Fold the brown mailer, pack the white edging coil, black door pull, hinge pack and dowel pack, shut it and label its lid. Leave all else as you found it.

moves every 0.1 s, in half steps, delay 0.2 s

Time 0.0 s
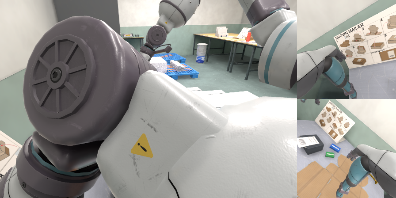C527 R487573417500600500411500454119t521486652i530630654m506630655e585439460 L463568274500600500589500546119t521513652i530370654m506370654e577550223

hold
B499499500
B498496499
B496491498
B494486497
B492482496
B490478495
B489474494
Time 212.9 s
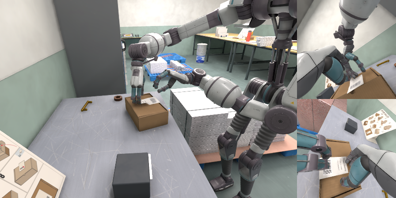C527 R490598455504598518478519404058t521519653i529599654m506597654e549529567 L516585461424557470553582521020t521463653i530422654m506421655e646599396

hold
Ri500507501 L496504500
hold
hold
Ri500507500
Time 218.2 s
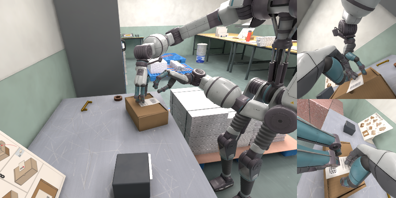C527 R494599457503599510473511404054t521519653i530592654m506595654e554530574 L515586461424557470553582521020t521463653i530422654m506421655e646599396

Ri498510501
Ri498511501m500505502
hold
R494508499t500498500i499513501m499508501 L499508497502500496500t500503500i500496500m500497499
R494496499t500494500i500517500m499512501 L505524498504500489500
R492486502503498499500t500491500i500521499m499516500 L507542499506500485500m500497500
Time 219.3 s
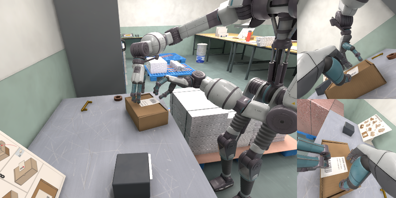C527 R491595458502599510478510403090t521507653i529620653m505615654e553528574 L517597461430566473561575524027t521466653i530418654m506418654e650600397

R466498536489468499500 L479496493
R469502536491470500500 L489484496
R472500535491470500500m500501500 L496476498
R471498537491470500500 L498472499
R472500535491472500500e490500485 L496476498
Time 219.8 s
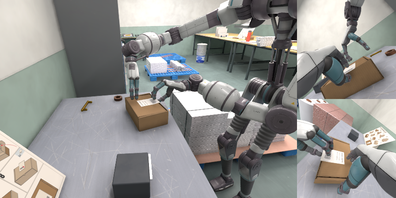C527 R483594467501600501504501400109t521494653i530623655m506622654e553528575 L513600459431567473562574524027t521466653i530418654m506418654e648600397

R475502530491476500500 L491478495
R481500522496482500500 L489484494
hold
hold
hold
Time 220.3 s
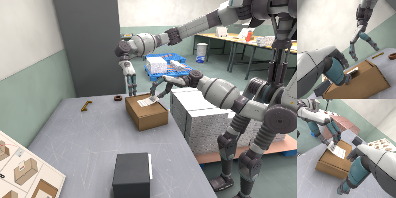C527 R476594475501600493526493404109t521494653i530623655m506623654e551529571 L512594458431567473562574524027t521466653i530418654m506418654e646600397

R500500500500500500500
hold
hold
hold
L503500499
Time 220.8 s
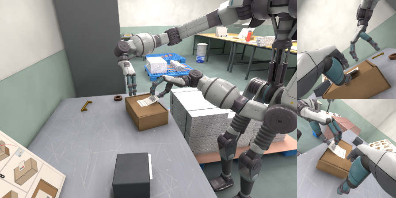C527 R476594475502600493527493404109t521494653i530623655m506623654e551529571 L512594458431567473562574524027t521466653i530418654m506418654e646600397

hold
hold
hold
L494502499t500499500i500501500m500502500
L490504497m500501500
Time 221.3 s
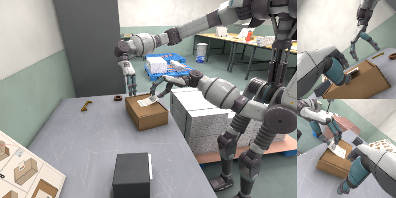C527 R476594475502600493527493404109t521494653i530623655m506623654e551529571 L512594458431567473562574524027t521466653i530418654m506418654e646600397

L489504496t500496500i500502500m500501500
L490504497t500500501i500500501m500501500
Lt500501500i500499500
L498502499t501494499i500504499m500503499
Lt500498500i500503500m500501500
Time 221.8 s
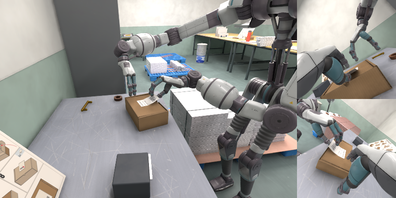C527 R476594475502600493527493404109t521494653i530623655m506623654e551529571 L510595458431567473562574524023t521463653i530420655m506419654e645599397

Lt500496499i500503499
Lt500491497i500506498m500503499
Lt500501500i500499500m500501500
hold
hold
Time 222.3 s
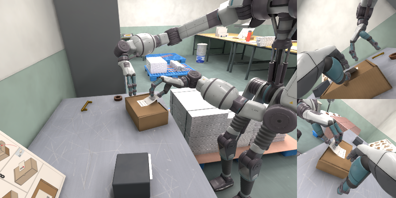C527 R476594475502600493527493404109t521494653i530623655m506623654e551529571 L510595458431567473562574524012t522456651i530425653m506423654e645599397

Li500499501
hold
Lt500501500
R501510503 Lt500498501i500503500m500504501
R503524506 Lt500497500i500506499m500504500
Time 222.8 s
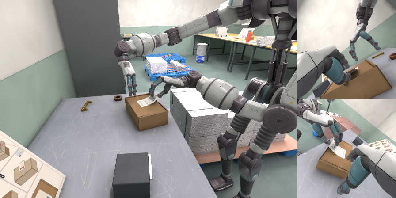C527 R476594475502600493527493404109t521494653i530623655m506623654e551529571 L510595458431567473562574524019t522462653i530422655m506422654e645599397

R505532507 L500500500t500496500i500506500m500505500
R503528506 Lt500495500i500505500m500506500
R503522504 Li500505500m500505500
R501520503 Lt500496500i500506500m500506500
R500516500 Lt500496500i500505500m500505500
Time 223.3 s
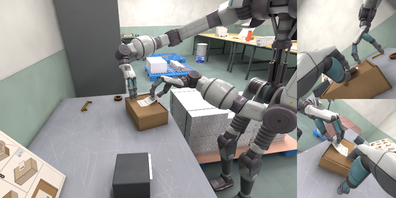C527 R477600476502600493527493404109t521494653i530623655m506623654e552531571 L510595458431567473562574524008t522457653i530429655m506429655e645599397

Lt500496500i500505500m500504500
Lt500496500
R500508500m500500501 Li500502499
Lt500495498i500504498m500503498
Lt500491497i499507497m500504498
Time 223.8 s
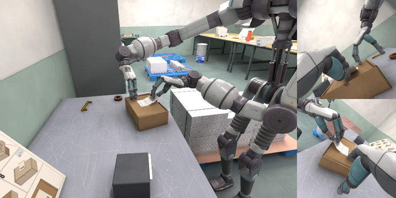C527 R477601476501600492527492404109t521494653i530623655m506623654e553532571 L510595458431567473562574524000t522453654i530435655m506435655e645599397

Lt501489496i499509497m501505498
Li499508497
Lt501489496
Rm500500501
Lm500504498
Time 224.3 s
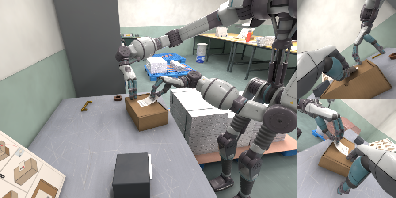C527 R477601476501600492527491404109t521493653i530623655m506623654e553532571 L510595458431567473562574524000t522452653i529436654m506436655e645599397

hold
hold
hold
Rm500501501
L500498500
hold
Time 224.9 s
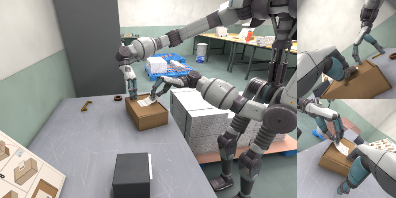C527 R477601476501600491527491404109t521493653i530623655m506623654e553532571 L510595458431567473562574524000t522452653i529436654m506436655e645599397

L498498499
hold
hold
L500500500
Rm499501501 L498496499t501485495i500509496m500505497
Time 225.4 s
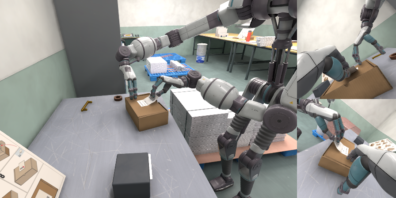C527 R477601476501600491527491404109t521493653i530623655m506623654e553532571 L510595457431567473562574524000t522452653i529436654m506436655e645599397

L489486496498500504500t502483494i500511496m500506497e485496494
L477474492497500505500e477492492
L467470489497500505500e472490494
Rm500501501 L462472486e471490498
L470478488501500503500e477494496
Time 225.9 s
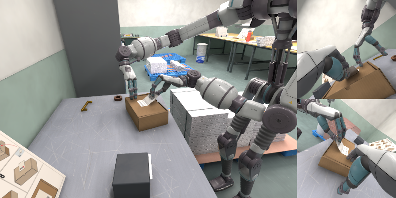C527 R477601476501600491527491404109t521493653i530623655m505623655e553532571 L508592457430565472561576524000t522452653i530436655m505436654e643599396

L480482491500500504500
L487484495497500505500
L490486497
Rm500501500 L494492499499500502500
hold
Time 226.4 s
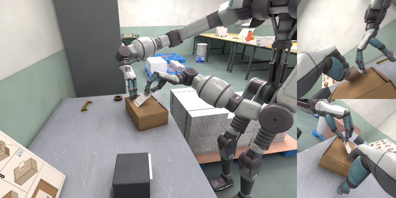C527 R477601476501600491527491404109t521493653i530623655m506623655e553532571 L502586454428563472559578523000t522452653i530436655m505436654e637597395

hold
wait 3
L498502499
hold
hold
R501492498 L490502497499500502500
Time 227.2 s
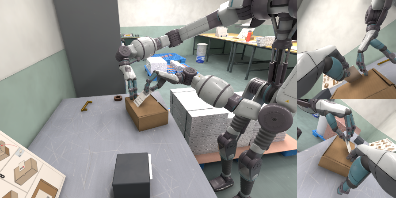C527 R477601476501600492527492404109t521493653i530623655m506623654e553532571 L501585454427562471558579522000t522452653i530436655m505436654e637597395

R502476496 L484504496497500505500
R500462491 L493514501498500508500
R504462489m500499500e492480502 L511528506499500506500
R505478491 L521538507498500504500
L518534505
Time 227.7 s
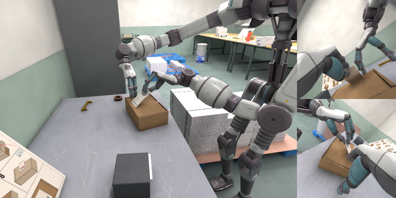C527 R477598476501600493527493404109t521493653i530623655m506624655e552531572 L499585454425560470556580522000t522452653i530436655m505436654e636597395

L515532506
L512530507
L507518504
R501500498
hold
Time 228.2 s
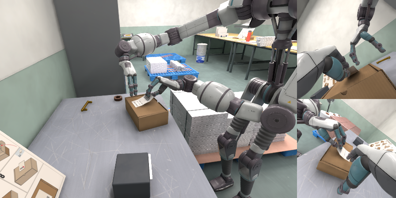C527 R478594475502600493527493404109t521493653i530623655m506623655e552529572 L503594455424558470554582521000t522452653i530436655m505436654e640598395

hold
hold
hold
hold
hold
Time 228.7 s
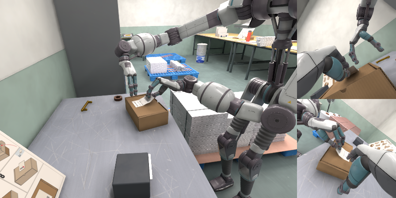C527 R478594474502600493527493404109t521493653i530623655m506623655e551529572 L503595455424558470554582521000t522452653i530436655m505436654e641598395

R498500499
hold
hold
hold
R509504484
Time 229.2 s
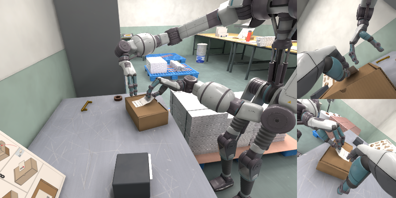C527 R477594474502600493527493404109t521493653i530623655m506623655e551529571 L503595456424558470554582521000t522452653i530436655m505436654e641598395

R517508468
R527516451
R526522448 L501500498
R518528462
R508530481
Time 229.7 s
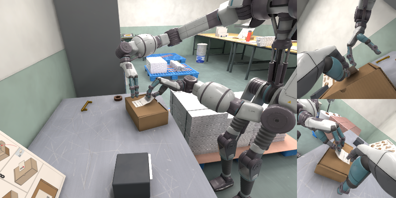C527 R480595469502600494527493404109t521493653i530623655m506623655e551530570 L503595456424558470554582521000t522452653i530436655m505436654e641598395

R499528497
R500524500
hold
R502516501
hold
